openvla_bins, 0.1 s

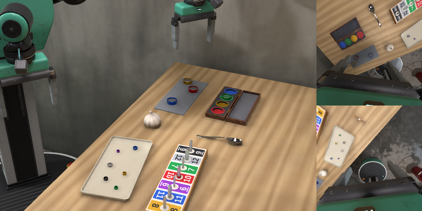R -311 -1 1055, 0 86 51, -89 23 -40, 110. L 107 -197 1338, 0 86 51, -89 24 -40, 110. Camera 764, 0 -86 -51

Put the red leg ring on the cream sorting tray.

128 128 128 128 128 128 255 128 128 128 128 128 128 239
